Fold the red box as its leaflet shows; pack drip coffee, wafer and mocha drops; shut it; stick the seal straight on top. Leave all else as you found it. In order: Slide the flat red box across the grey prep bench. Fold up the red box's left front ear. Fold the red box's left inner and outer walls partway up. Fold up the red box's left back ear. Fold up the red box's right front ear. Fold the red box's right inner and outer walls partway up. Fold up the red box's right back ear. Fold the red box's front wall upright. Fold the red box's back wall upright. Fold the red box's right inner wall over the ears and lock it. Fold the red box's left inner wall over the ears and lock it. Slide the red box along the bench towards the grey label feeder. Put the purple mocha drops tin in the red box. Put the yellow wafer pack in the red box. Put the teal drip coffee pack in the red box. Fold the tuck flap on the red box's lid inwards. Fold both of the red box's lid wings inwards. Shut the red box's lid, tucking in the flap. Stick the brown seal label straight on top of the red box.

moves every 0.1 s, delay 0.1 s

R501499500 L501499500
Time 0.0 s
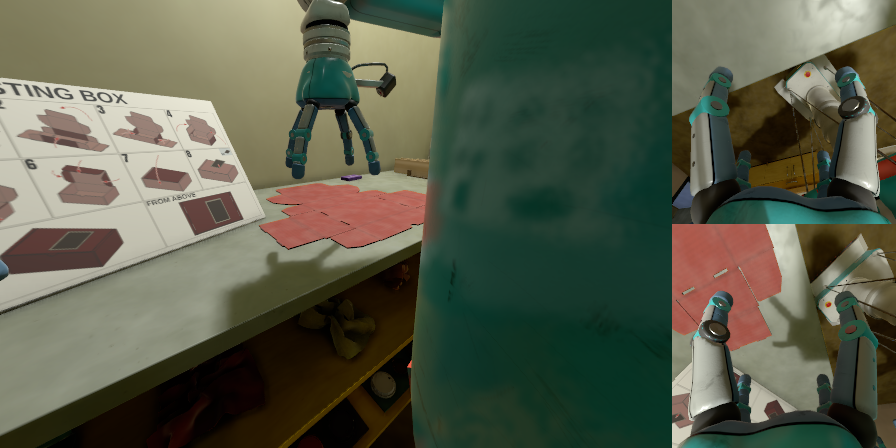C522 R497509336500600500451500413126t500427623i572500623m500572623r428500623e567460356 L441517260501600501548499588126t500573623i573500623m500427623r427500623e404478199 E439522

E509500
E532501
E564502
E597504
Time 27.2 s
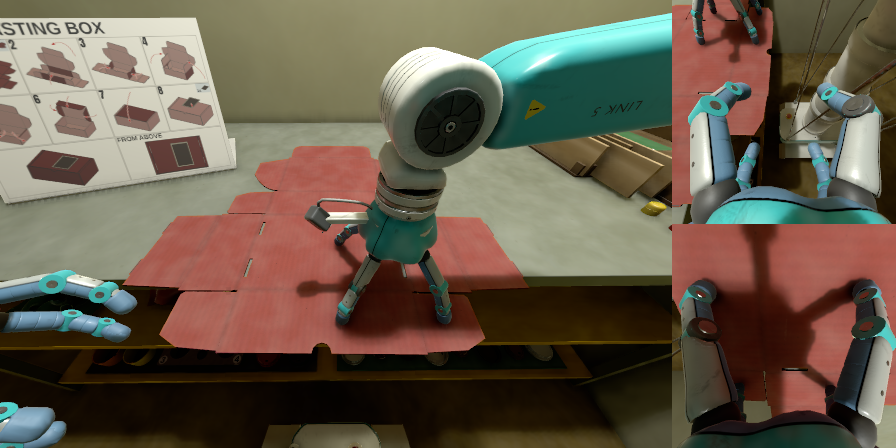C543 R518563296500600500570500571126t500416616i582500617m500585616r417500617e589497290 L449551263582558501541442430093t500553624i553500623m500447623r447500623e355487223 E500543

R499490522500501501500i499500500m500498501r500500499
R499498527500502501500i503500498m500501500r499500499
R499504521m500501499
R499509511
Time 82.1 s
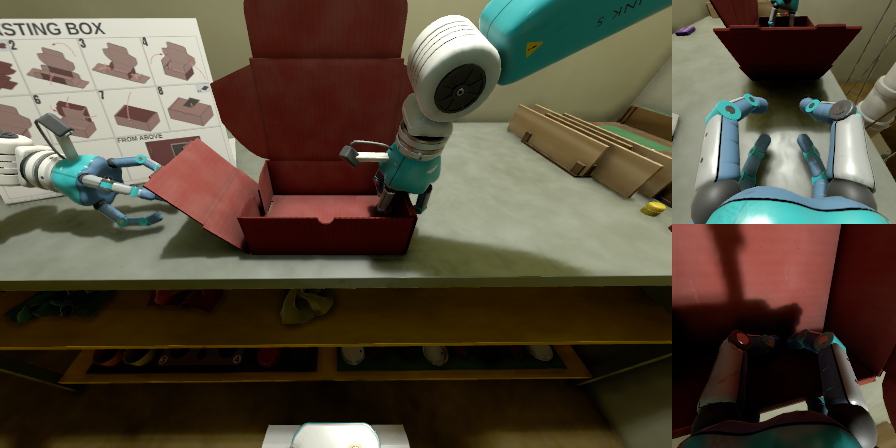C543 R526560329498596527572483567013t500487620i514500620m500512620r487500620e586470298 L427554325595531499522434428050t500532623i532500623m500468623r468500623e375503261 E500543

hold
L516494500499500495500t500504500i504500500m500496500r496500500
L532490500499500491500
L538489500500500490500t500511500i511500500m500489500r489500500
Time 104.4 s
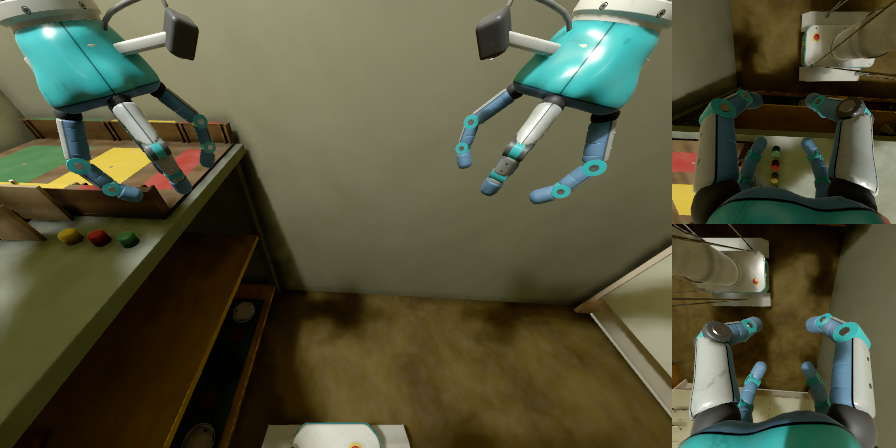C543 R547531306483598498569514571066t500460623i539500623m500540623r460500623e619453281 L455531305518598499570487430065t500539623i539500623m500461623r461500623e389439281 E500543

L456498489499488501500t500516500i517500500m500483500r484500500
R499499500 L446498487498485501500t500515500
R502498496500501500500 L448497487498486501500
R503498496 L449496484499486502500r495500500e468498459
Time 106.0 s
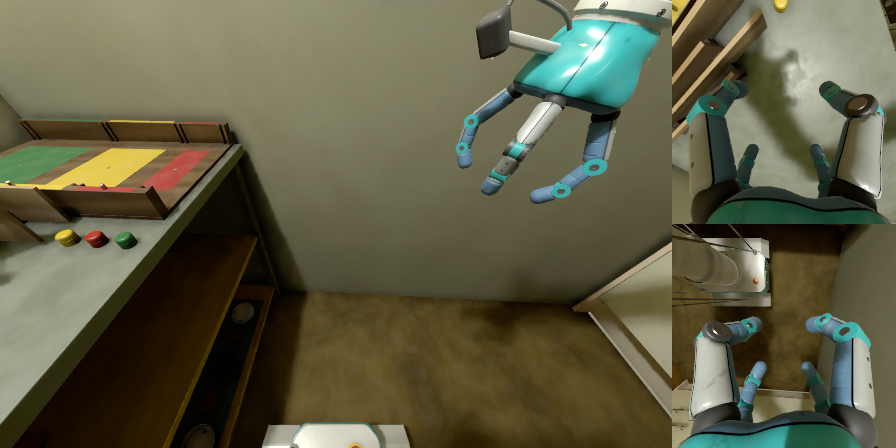C543 R547531306482598498569514571066t500460623i539500623m500540623r460500623e619453281 L364529282509600503599491510098t500556623i556500623m500444623r444500623e356445215 E500543

L456504476499486502500
L460507471499486501500
L463508468499486501500
L464509468499487502500
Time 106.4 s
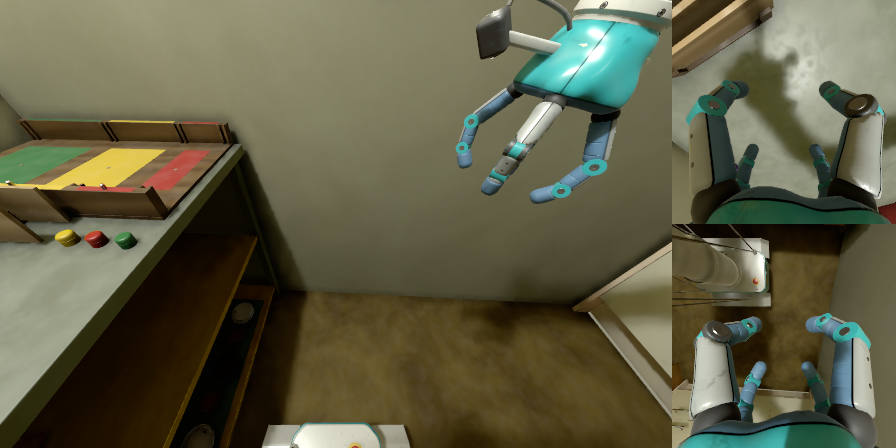C543 R547531306482598498569514571066t500460623i539500623m500540623r460500623e619453281 L346532270506600503595493530098t500556623i556500623m500444623r444500623e357446206 E500543

L464510468499487502500
L464510467499487502500
L463510467499486502500e502496496
L463509467499486501500e501494502
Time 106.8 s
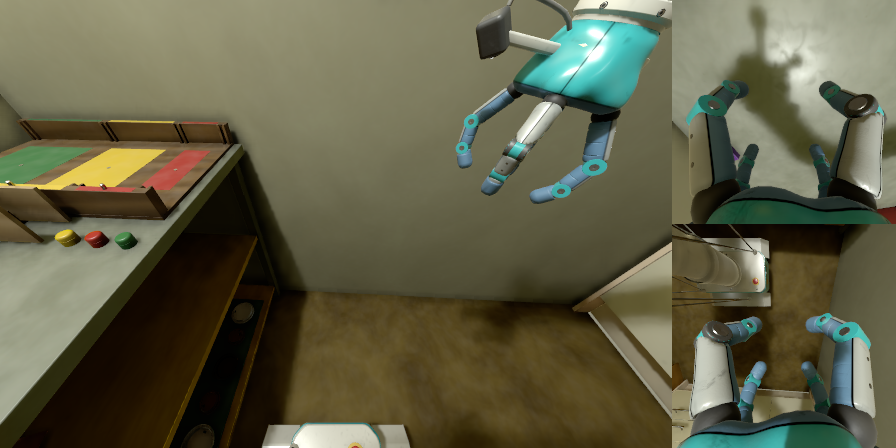C543 R547531306482598498569514571066t500460623i539500623m500540623r460500623e619453281 L330537256503600503587496549098t500556623i556500623m500444623r444500623e358445201 E500543

R500499500 L464509467498487501500e500495506
L464509467498487502500e498496512
L464509467499487502500e497497516
L464509468499487501500e496501521
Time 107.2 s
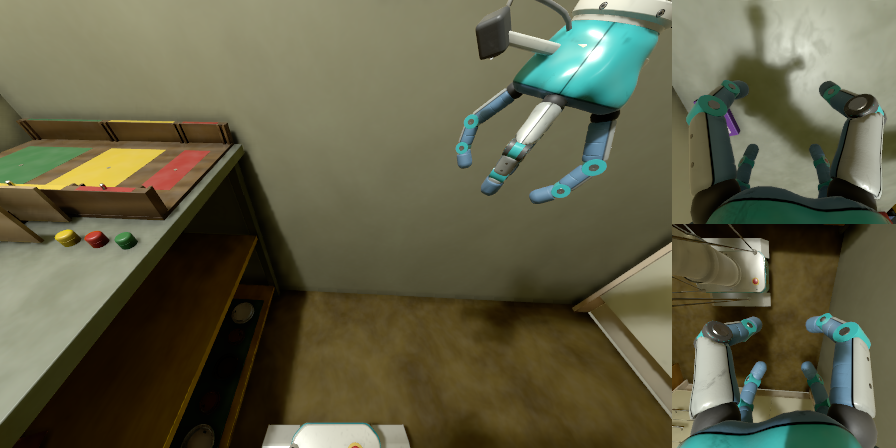C543 R547531306482598498569514571066t500460623i539500623m500540623r460500623e619453281 L314542242501600501575498566098t500556623i556500623m500444623r444500623e358443206 E500543

L466509470499488501500e495506523
L478505482500492501500
L493501494500497501500
L500499499
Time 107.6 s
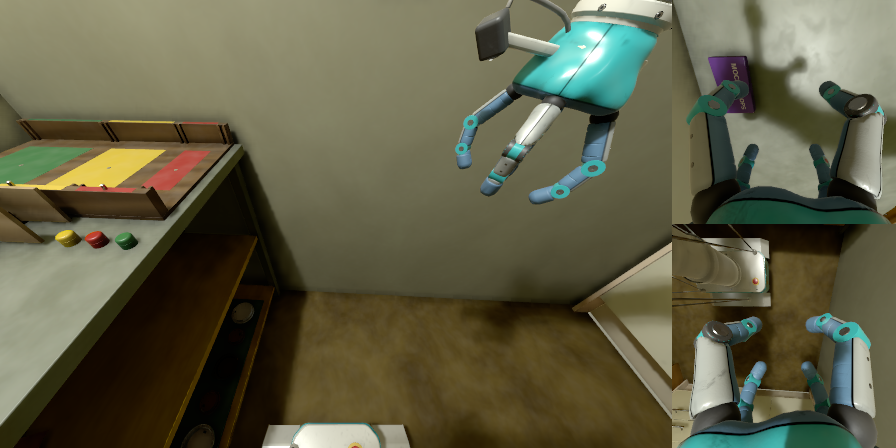C543 R547531306482598498569514571066t500460623i539500623m500540623r460500623e619453281 L304545233500600500567500574098t500556623i556500623m500444623r444500623e356445212 E500543

hold
L497500500i499500500m500501500r501500500
L484507503500500501500
L468514507500500503500t500499500e493528536
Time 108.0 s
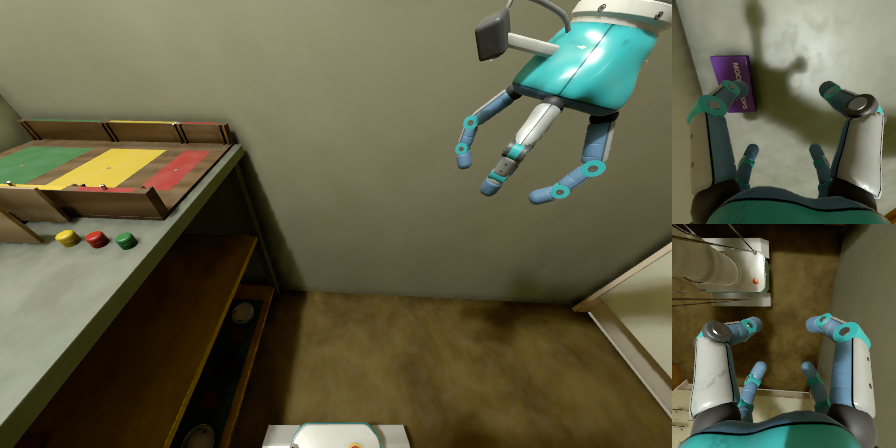C543 R547531306482598498569514571066t500460623i539500623m500540623r460500623e619453281 L301546234499600500567500574098t500556623i555500623m500444623r444500623e355447216 E500543

L461518510500500504500e492543536
L463522508500500503500e495555528
L475521505501500502500e497549513
L487519501
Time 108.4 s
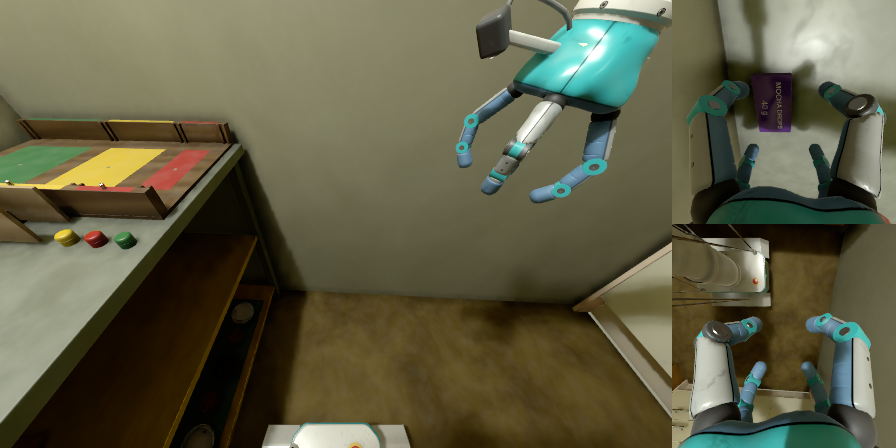C543 R547531306483598498569514571066t500460623i539500623m500540623r460500623e620453281 L287555237496600500567503574097t500555623i555500623m500445623r445500623e353467228 E500543

L494518499500500501500
L497518500t500496500i496500500m500504500r504500500
L498511500
Lt500492500i492500500m500508500r508500500
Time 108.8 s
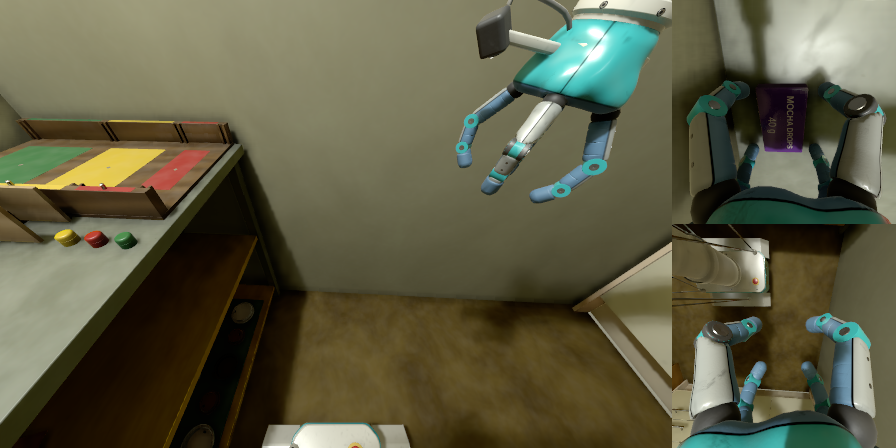C543 R547531306482598498569514571066t500460623i539500623m500540623r460500623e620453281 L286563237495600500567503574092t500552623i553500623m500447623r447500623e354479228 E500543

L500499499t500501500i498500500m500502500r502500500
L500500499t500497500i493500500m500507500r507500500
Lt500498500i494500500m500506500r506500500
Lt500490500i488500500m500512500r512500500
